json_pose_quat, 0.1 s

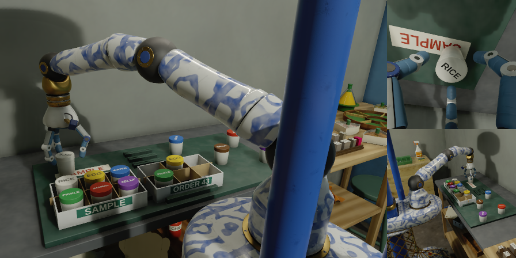R 615 312 76, 0 0 -100, 31 95 0, 76, tips 0 -46 147, 40 23 147, -40 23 147. Base. Camera -250 398 453, 81 -48 -34, -50 -87 4
{"arm": {"position": [0.615, 0.312, 0.076], "rotation": [0.001, -0.155, -0.988, 0.001], "gripper": 0.076, "thumb": [0.000, -0.046, 0.147], "index": [0.040, 0.023, 0.147], "middle": [-0.040, 0.023, 0.147]}, "base": [0.000, 0.000, 0.000]}

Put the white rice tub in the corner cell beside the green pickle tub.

{"arm": {"position": [0.615, 0.312, 0.075], "thumb": [0.000, -0.047, 0.147]}}
